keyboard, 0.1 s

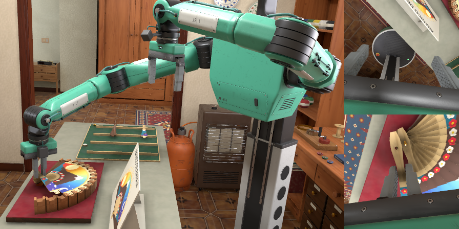R -427 585 1181, -1 100 1, 77 0 64, 15. L -8 212 1083, 0 100 0, -67 0 75, 110. Base. Camera 672, 2 27 96, 100 -7 0

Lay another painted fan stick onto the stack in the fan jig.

R> d2 f1 w1 x15
